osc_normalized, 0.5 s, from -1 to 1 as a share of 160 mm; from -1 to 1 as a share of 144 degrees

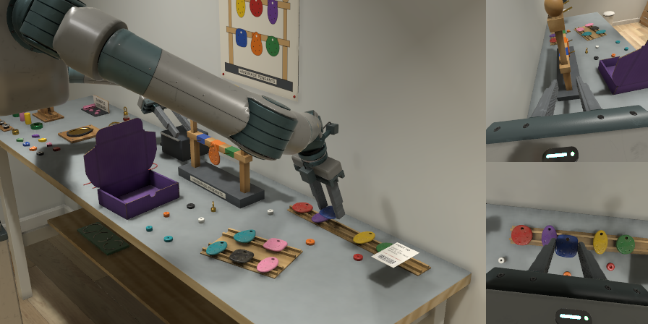R 677 -338 65, 36 2 -93, 6 -100 0, 51. L 564 231 127, 10 -86 -50, -99 -12 0, 42. Base. Camera -296 -1435 826, 50 77 -40, 83 -55 -2

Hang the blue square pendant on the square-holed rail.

[-0.407, 0.720, 0.096, 0.012, -0.133, 0.009, 0.29, -0.002, 0.000, 0.001, 0.000, 0.000, 0.000, 0.34, 0.000, 0.000, 0.000]
